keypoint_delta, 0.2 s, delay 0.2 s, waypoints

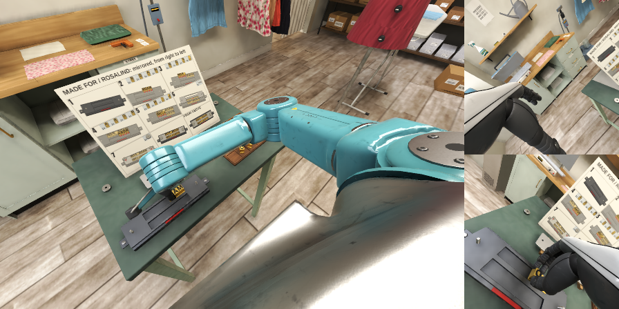R -187 475 227, 8 99 -9, -66 12 74, 14, tips 15 32 124, 23 61 125, 6 61 125. L -551 100 59, 0 100 0, 61 0 -79, 96, tips 15 12 123, 21 -106 124, 4 -106 125. Base. Head -38 52. Camera 520, 0 79 62, 100 0 0

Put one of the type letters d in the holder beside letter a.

R513505491472506532489498512t501509498i499495498m500496498 L500500500 B500500500 E501500
